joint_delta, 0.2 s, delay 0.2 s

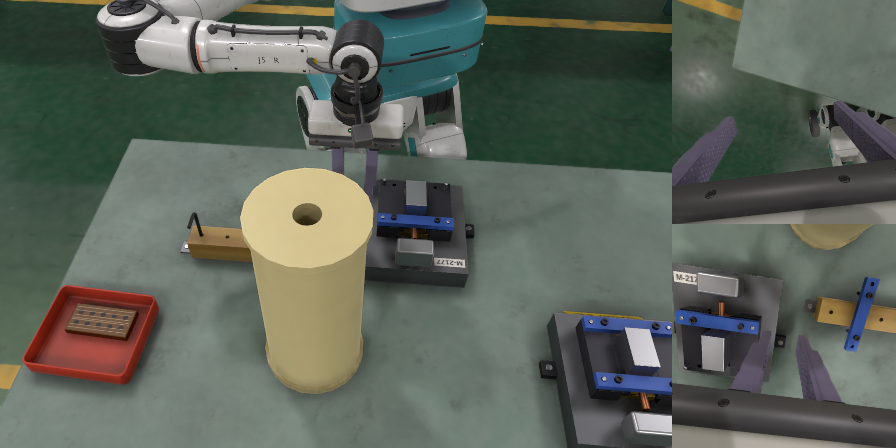R joints 91 60 -87 123 93 -92 87, 377 -243 132, 0 1 -100, -43 -90 -1, 34. L joints -20 124 33 103 123 -91 29, 398 362 294, 0 0 -100, 0 -100 0, 128. Torso joints 287. Base. Camera 952 -484 790, -61 22 -76, 34 94 0

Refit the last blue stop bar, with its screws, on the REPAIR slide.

R489631482464478516333500 L499500499502499501501500 T501 B500500500
